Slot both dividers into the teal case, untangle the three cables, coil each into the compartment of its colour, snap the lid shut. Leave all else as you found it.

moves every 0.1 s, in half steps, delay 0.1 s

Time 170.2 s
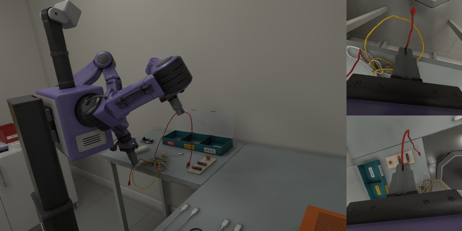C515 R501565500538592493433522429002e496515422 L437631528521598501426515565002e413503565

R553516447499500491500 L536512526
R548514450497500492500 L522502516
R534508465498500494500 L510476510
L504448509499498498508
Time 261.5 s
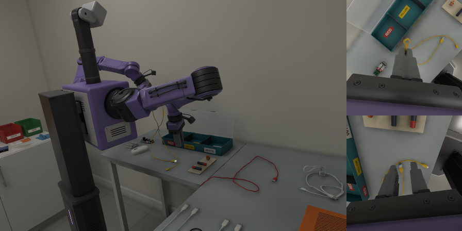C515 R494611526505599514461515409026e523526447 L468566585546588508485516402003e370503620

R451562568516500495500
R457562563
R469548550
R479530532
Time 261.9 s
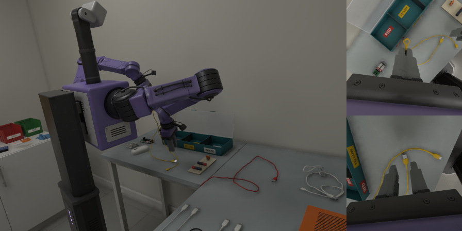C515 R486620536508597521460523411026e526530463 L468566585546589507485516402003e370503620

hold
hold
hold
hold
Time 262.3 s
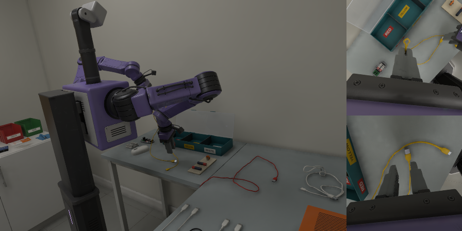C515 R483624540508597523461524411026e526533469 L468566585546589507485516402003e370503621

R500506500497500500500
R502524503486502498500
R504546505475504496500
R506564508465504493500
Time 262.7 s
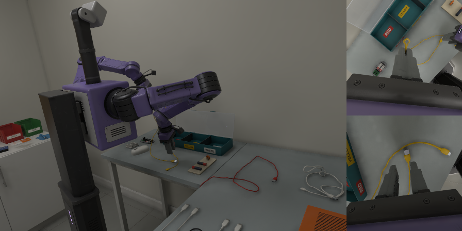C515 R483626540509598519460521411026e526533471 L468566585546589507485516402003e370503621

R504572509464504494500
R502568506472502496500
R500562503
R500542500
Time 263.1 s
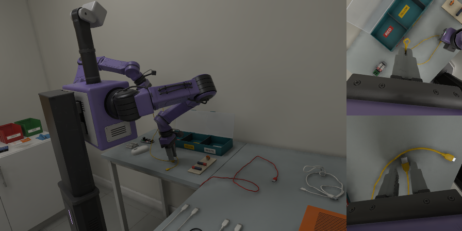C515 R484636541512599502459507409026e524537484 L468566585546589507485516402003e370503620

R500524500
hold
hold
L500500500
R500502500500500500474
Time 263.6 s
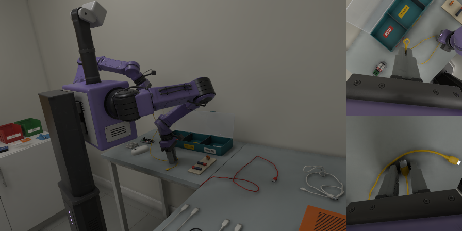C515 R484640541512599500459505409026e523540487 L468566585546589507485516402003e370503621

hold
hold
hold
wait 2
R500474497500500503500 L502476503502502499500
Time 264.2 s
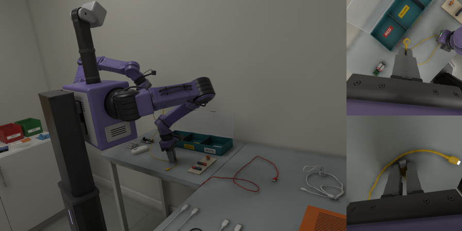C515 R484640541512599500459505409014e523540487 L468566585546589507485516402003e370503621

R503444493498498504500 L503452508
R507408485496498508500 L505426511503504498500
R510390476494498509500 L505414511503504498500
R518392467496502508500 L505408511503506498500
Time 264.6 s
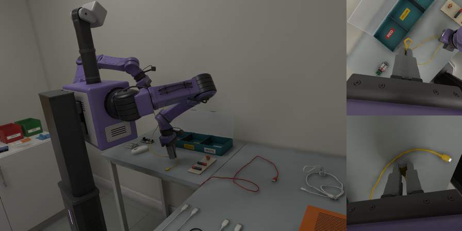C515 R485632540509600499460503409014e524536484 L468559586547588508484517403003e369502620

R525406460499506506500 L505406511503506498500
R533422454501508504500 L507404513503506498500
R538430450501510502500 L505406511503506498500
R540434446501510502500 L505416506504508499500
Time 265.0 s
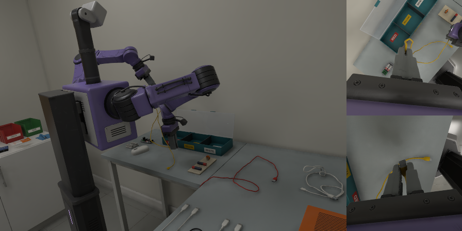C515 R488617534506600499457501410014e525528472 L469545588548587508481519404003e366500618

R542436445501510502500 L501438502506510501500
R542438445501510502500 L495490494505514504500
R542438445501510502500 L488546484505516506500
R542440445501510502500 L482596476504516509500
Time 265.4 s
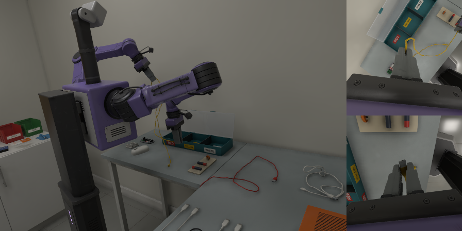C515 R495607525505600500452502412014e524524456 L469537588548588507476521405003e366497616

R543442444501510502500 L479624471504516512500
R544448438501510502500 L478636466504516512500
R546452434500510503500 L477642465502518513500e527514513
R545458430500510503500 L477642462502518513500e537512513
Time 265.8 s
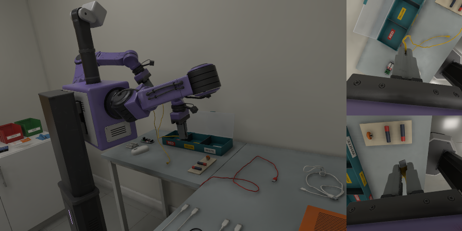C515 R502598516504600501448503415014e520523439 L467555584543590505467522408003e367500618

R548464426497510502500 L477642462502518513500
R549472425497510502500 L478640459504518512500
R548478423497510502500 L480638452504518512500
R547482422497510502500 L486630446503520510500
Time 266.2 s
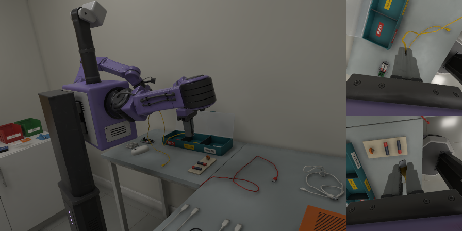C515 R509592505502600500443502418014e514529423 L463577578537593503456520412003e374502620

R546486420498510501500 L491622440501520512500
R547488419499510498500 L495614435500522510500
R546488417500510497500 L498610430500522510500
R546490417501510494500 L502606427499524508500
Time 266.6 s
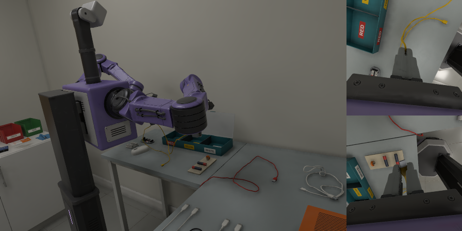C515 R516590493502600500439501421014e505542411 L462596569531595501446518418003e389504620

R546492417503510493500 L502604424500524507500
R544494418500510493500 L507602421500524507500
R543496419498508494500 L510598419500522507500
R541498421496508495500 L519588417499520506500
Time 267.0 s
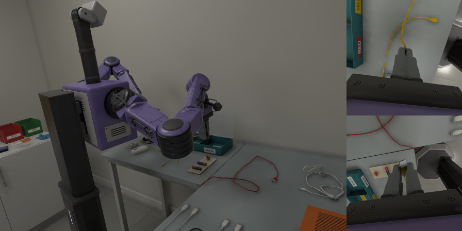C515 R523588481505600502436505424014e494555404 L463613558527596497435516425003e408510617

R540502422496508495500 L526578417497516502500
R538502423 L533566417496514501500
R536504424495506496500 L540558416494512499500
R536504424495506496500 L545552415493510497500
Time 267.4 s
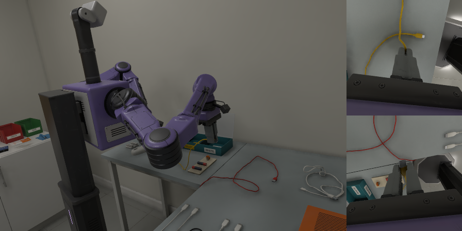C515 R529588469507600501433505426014e485560400 L466625545524597494429514431003e424519609

R536506424496508495500 L548550416493510497500
R536506424 L546546420493508497500
R535506425498506497500 L543540429495508496500
R535506425498506497500 L530526449496506498500
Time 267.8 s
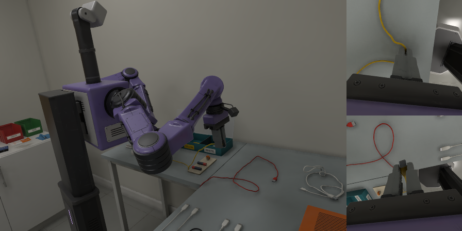C515 R534589457509600499431506428014e478561398 L474633532524596490425512435003e434529601

R535506425498506497500
R535504425496506495500
R535504425496506495500
R533504427496506495500
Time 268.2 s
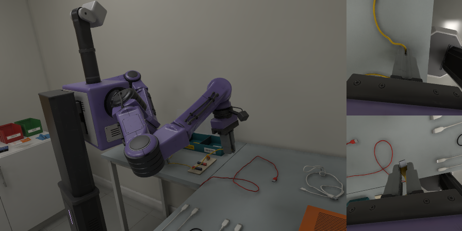C515 R540590446511599498428506430014e473562396 L476636527525596488424512436003e438533597

R533506427498508497500
R533506429498506497500
R530506436498506497500
R521502455
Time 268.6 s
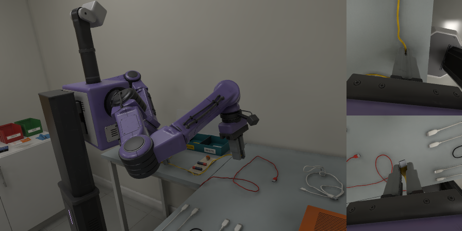C515 R545591434512599496426507433014e469562396 L476636527525596488424512436003e438533597

R513500473
hold
hold
hold
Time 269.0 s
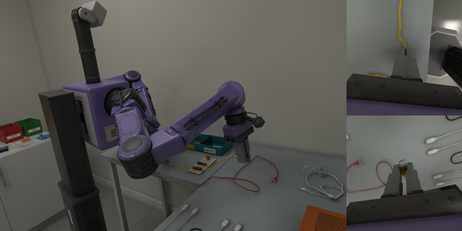C515 R547591430513599495425507434014e469562395 L476636527525596488424512436003e438533597

L500500500
hold
R498500501
L497498500
L489480495501500502500
L479460491502500503500
L465446483504500505500
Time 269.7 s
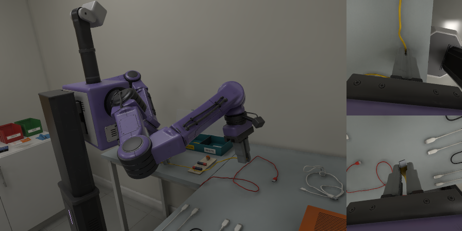C515 R547592430513599495425507434014e468562395 L476635527525596488424512436003e438533597

L454442474503500508500
L445456466504500509500
L445472461504500509500
L458488469
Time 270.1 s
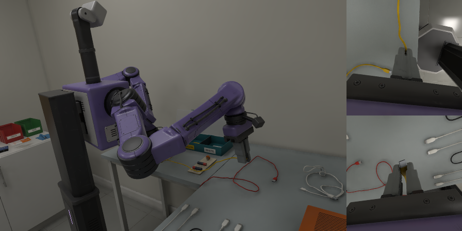C515 R547592430513599495425507434014e468562395 L470627524522597490424510436003e437527596

hold
hold
hold
hold
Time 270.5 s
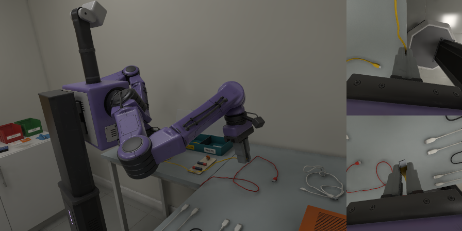C515 R547592430513599495425507434014e468562395 L465625520519598491423509436003e439526593

hold
hold
L506514501
L515530504499500498500
L520546508498500497500
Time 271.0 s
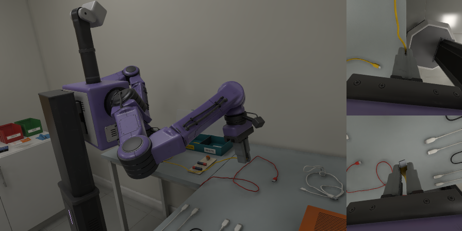C515 R547591430513599495425507434014e468562395 L465626520519598491423509436003e439526593

L523552508
L523552508498500497500
L523550508498500497514
L516536505
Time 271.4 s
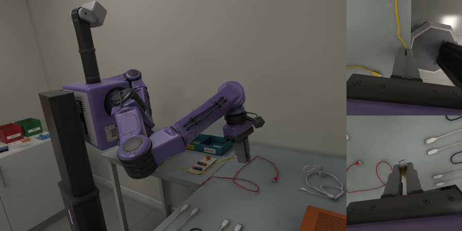C515 R547591430513599495425507434014e468562395 L469634521520597490424510436008e440531593

hold
hold
L500498503500500500506
L497474507
